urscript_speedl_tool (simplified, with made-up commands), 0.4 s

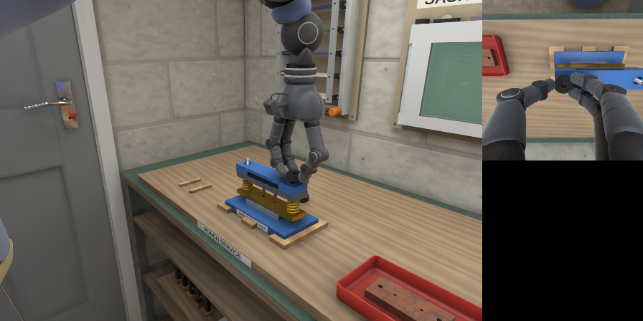R 109 243 619, 0 100 0, -57 0 82, 25, tips 0 -25 176, 15 23 178, -15 22 177. Camera 1170, -1 34 94, 100 2 0

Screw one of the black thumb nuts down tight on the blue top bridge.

speedl(in_tool([0.002, 0.002, 0.003, 0.00, 0.00, 1.67]), a=5)
rq_move(239)
set_thumb([0.000, 0.000, 0.000])
set_index([0.000, 0.000, 0.000])
set_middle([0.000, 0.000, 0.000])
